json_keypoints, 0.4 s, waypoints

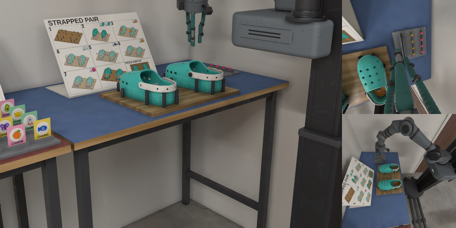R 691 -234 160, 22 -21 -95, 53 -80 29, 32. Base. Camera -588 1031 449, 71 -63 -32, -66 -75 0
{"arm": {"points": [664.8, -209.2, 275.0, 677.1, -213.3, 152.9, 704.4, -254.4, 168.0]}, "base": [0.0, 0.0, 0.000]}

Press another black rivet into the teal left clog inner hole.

{"arm": {"points": [670.0, -277.0, 231.4, 717.3, -264.3, 118.8, 738.8, -308.4, 134.6]}, "base": [0.0, -0.1, 0.000]}
